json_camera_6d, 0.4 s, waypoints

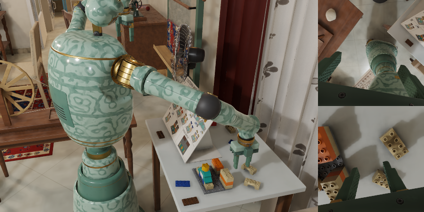R 366 260 1305, 0 88 47, 97 -11 20, 47. L -184 -376 1596, 1 87 50, 65 37 -66, 110. Base. Camera 932, -1 -87 -49
{"right": {"position": [0.366, 0.260, 1.305], "rotation": [-0.228, -0.459, 0.859, 0.974, -0.112, 0.199], "gripper": 0.047}, "left": {"position": [-0.184, -0.376, 1.596], "rotation": [0.757, -0.331, 0.563, 0.653, 0.371, -0.660], "gripper": 0.110}, "base": [0.000, 0.000, 0.000]}

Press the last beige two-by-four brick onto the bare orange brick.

{"right": {"position": [0.366, 0.260, 1.305], "rotation": [-0.228, -0.457, 0.860, 0.974, -0.116, 0.197], "gripper": 0.047}, "left": {"position": [-0.183, -0.376, 1.597], "rotation": [0.757, -0.330, 0.564, 0.653, 0.371, -0.660], "gripper": 0.110}, "base": [0.003, -0.004, 0.009]}
